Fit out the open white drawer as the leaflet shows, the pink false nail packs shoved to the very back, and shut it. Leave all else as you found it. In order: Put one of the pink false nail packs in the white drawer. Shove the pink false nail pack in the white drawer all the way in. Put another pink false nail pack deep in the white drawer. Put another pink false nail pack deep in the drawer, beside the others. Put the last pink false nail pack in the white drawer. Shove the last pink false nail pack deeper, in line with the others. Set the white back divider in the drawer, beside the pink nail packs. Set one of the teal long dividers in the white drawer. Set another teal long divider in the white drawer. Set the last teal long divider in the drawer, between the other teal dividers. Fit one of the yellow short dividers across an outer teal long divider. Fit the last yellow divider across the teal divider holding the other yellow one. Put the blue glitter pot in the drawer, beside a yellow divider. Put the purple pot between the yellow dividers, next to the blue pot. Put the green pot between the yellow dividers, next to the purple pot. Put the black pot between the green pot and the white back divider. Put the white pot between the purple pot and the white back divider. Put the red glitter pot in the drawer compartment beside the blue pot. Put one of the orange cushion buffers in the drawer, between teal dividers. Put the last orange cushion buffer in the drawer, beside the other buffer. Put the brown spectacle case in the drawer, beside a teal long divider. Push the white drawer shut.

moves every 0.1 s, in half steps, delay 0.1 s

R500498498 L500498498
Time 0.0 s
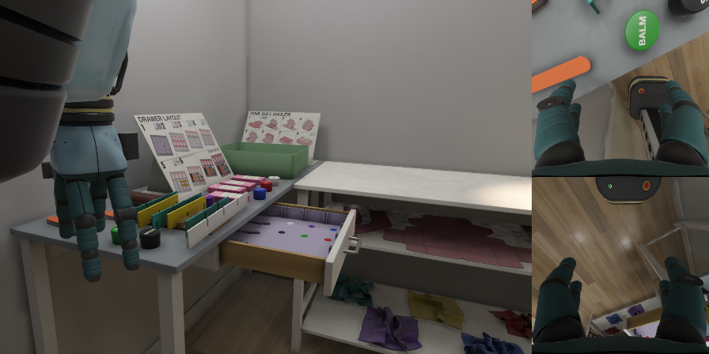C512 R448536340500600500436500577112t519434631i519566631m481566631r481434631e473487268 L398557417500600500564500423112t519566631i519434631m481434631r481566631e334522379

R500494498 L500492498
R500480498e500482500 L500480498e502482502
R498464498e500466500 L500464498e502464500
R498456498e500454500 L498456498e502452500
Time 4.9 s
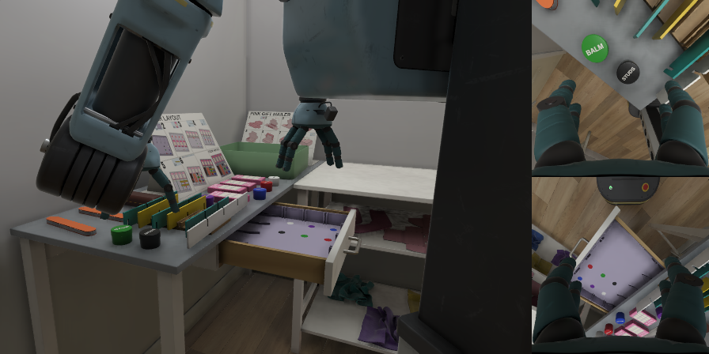C512 R521528440500600500408500462112t519434631i519566631m481566631r481434631e597480439 L433549415500600500593500538112t519566631i519434631m481434631r481566631e448514343

B540440562
B539442561
B538443560
B537444558
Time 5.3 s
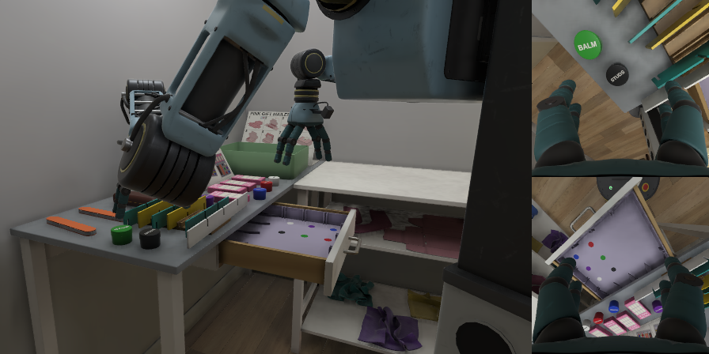C512 R520528460500600500416500445112t519434631i519566631m481566631r481434631e594480473 L438549419500600500584500554112t519566631i519434631m481434631r481566631e466514350

B536446556
B534448555
B533450553
B531451550
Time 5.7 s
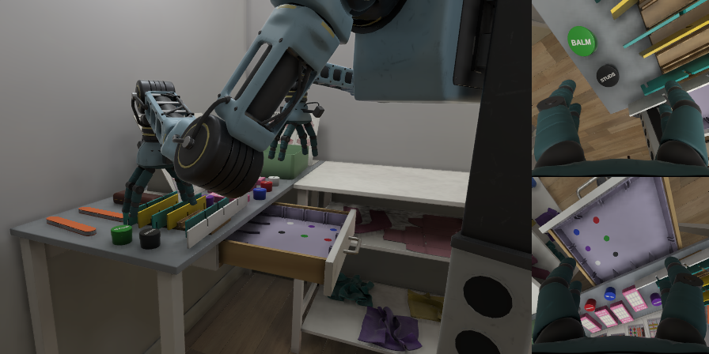C512 R515528477500600500427500432112t519434631i519566631m481566631r481434631e586480503 L441549423500600500573500568112t519566631i519434631m481434631r481566631e480514360

B530454548
B528456546
B527458543
B525461540
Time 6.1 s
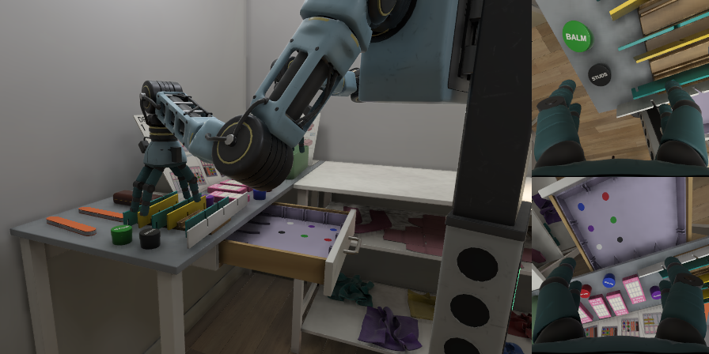C512 R509528490500600500437500422112t519434631i519566631m481566631r481434631e575480527 L443549426500600500563500578112t519566631i519434631m481434631r481566631e492514370

B524464538
B521466535
B519469532
B517472529
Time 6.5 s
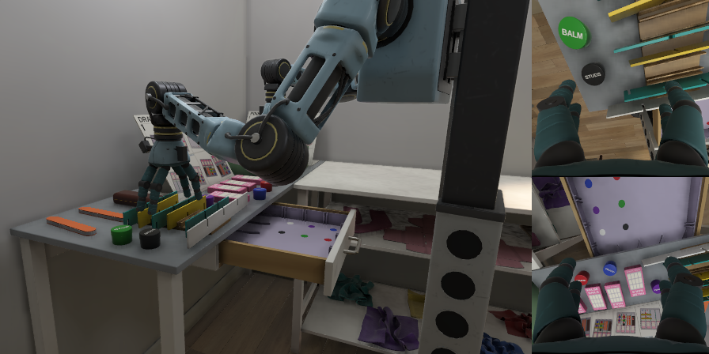C512 R503528499500600500445500416112t519434631i519566631m481566631r481434631e564480545 L444549429500600500555500583112t519566631i519434631m481434631r481566631e499514379

B516475526
B514478523
B512481520
B510484516
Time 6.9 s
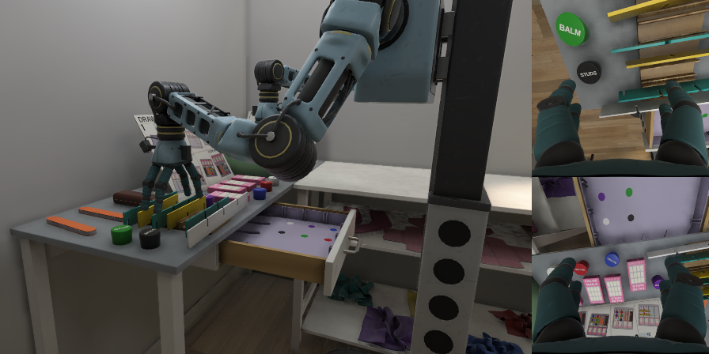C512 R497528507500600500453500412112t519434631i519566631m481566631r481434631e555480556 L445549431500600500547500588112t519566631i519434631m481434631r481566631e504514386

B508487513
B505490509
B503494506
hold
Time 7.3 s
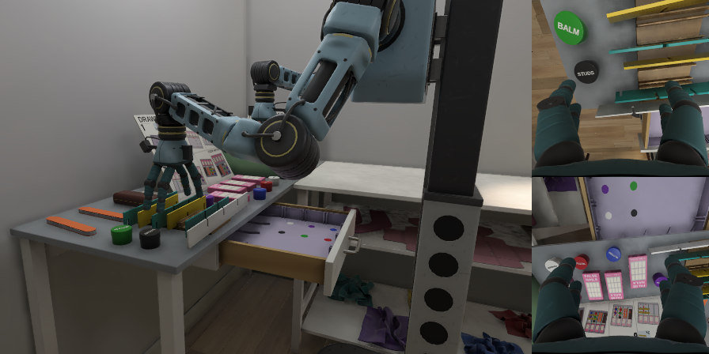C512 R495528510500600500456500410112t519434631i519566631m481566631r481434631e550480562 L445549433500600500544500590112t519566631i519434631m481434631r481566631e506514390

hold
hold
hold
hold
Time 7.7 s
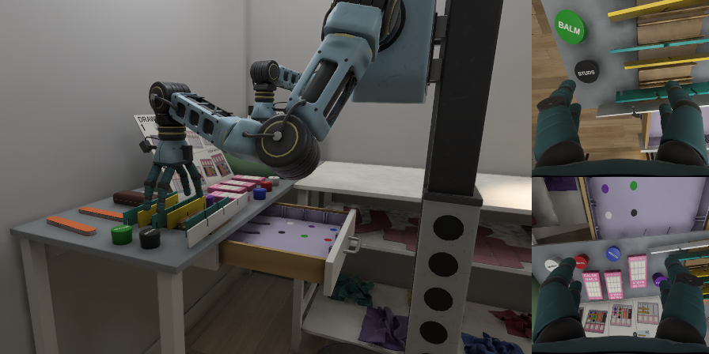C512 R495528509500600500456500410112t519434631i519566631m481566631r481434631e549480562 L445549432500600500544500590112t519566631i519434631m481434631r481566631e506514390

hold
R502502500
R502510500e500512500 L502496500e494508503
R502520500e500522500 Le492518503
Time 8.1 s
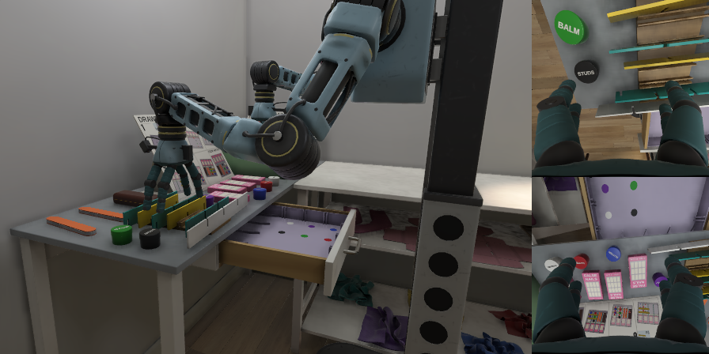C512 R495528510500600500456500410112t519434631i519566631m481566631r481434631e549480562 L445549432500600500544500590112t519566631i519434631m481434631r481566631e506514390

R502530502e500534500 Le488528504
R502538502e500540500 Le485534504
R502544500e500544500 Le478530491
R502544500e498546500 Le470520476
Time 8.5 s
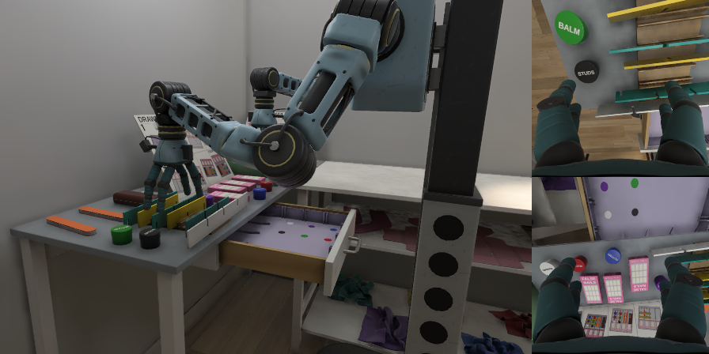C512 R495534510500600500456500410112t519434631i519566631m481566631r481434631e550485562 L445549432500600500544500590112t519566631i519434631m481434631r481566631e505518390

R502542500e498544500 L502498500e464510467
R504538499e500540500 Le469506469
R504530499e500532500 L502500500e474504476
R502520500e500522500 Le484504486
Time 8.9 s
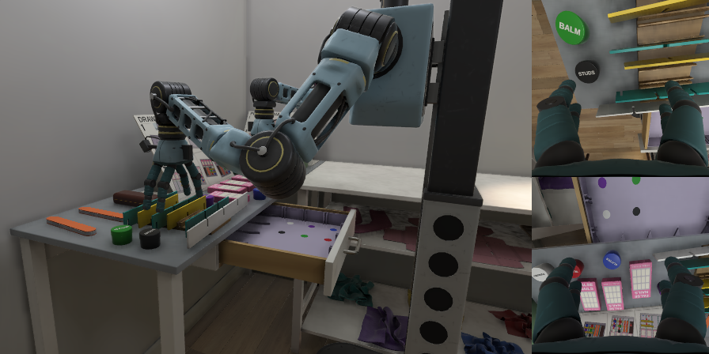C512 R495541509500600500456500410112t519434631i519566631m481566631r481434631e549492562 L445549432500600500544500590112t519566631i519434631m481434631r481566631e500521386

R502510500
hold
hold
R500504514t500502500i500498500m500498500r500502500 L502476500t500498500i500502500m500502500r500498500e484478486
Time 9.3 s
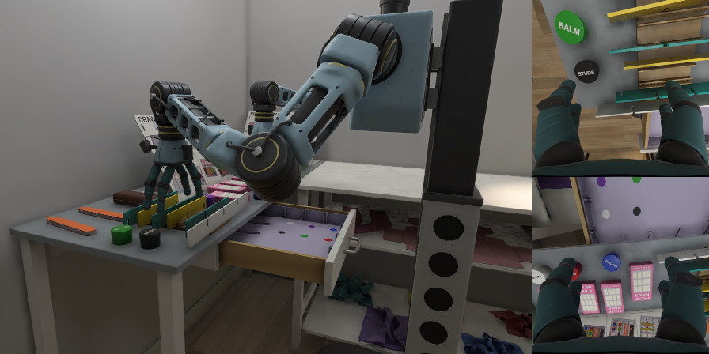C512 R495543509500600500456500410112t519434631i519566631m481566631r481434631e549495562 L445549432500600500544500590112t519566631i519434631m481434631r481566631e498522384

R495506533500498500500t500512500i500488500m500488500r500512500 L502454500t500488500i500512500m500512500r500488500e469460472
R486510567500496500500 L502436500t500488500e460444466
R479514597500494500500t500511500i500489500m500489500r500511500 L502436500t500489500i500511500m500511500r500489500e463444469
R474518619500492500500t500511499i500490499m500490499r500510499 L502454500t500489500i500511500m500511500r500489500e475458480
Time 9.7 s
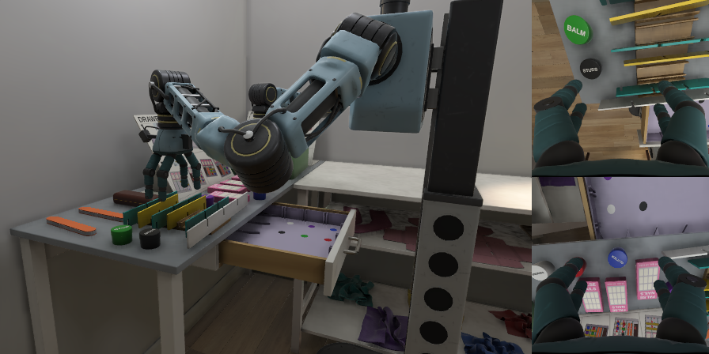C512 R493544516500600500457500409094t519445631i519556632m481556632r481444632e551495564 L445542432500600500544500590095t519555631i519444631m481444631r481556631e494516380

R472520630500492502500t500511500i500489500m500489500r500511500 Lt500489500i500511500m500511500r500489500
R471522634500492502500t500503500i500499500m500499500r500501500 Lt500497500i500502500m500502500r500498500
R471522636500492502500t500508500i500486500m500486500r500514500 L502496500t500493500i500513500m500513500r500487500
R471522636500492502500t500503500i500496500m500496500r500504500 Lt500497500i500503500m500503500r500497500
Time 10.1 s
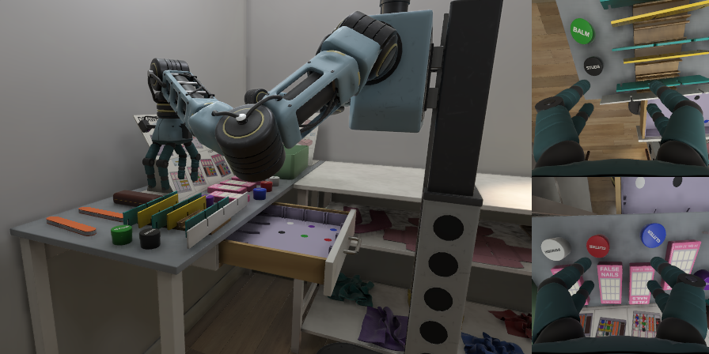C512 R488548538500600500462500408077t519454631i519548631m481548631r481452631e557493569 L445538432500600500544500590077t519546631i519452632m481452632r481548632e491511378

R471520636502490502500 Li500503500m500503500r500497500
R472520632502492502500t500507499i500491499m500491499r500509499 Lt500493499i500509499m500509499r500491499
R473518624502492502500t500499500i500500499m500500499r500500499 Lt500483498i500525496m500525496r500475496
R479514598502494502500t500499500i500501500m500501500r500499500 Lt500496500i500507500m500507500r500493500
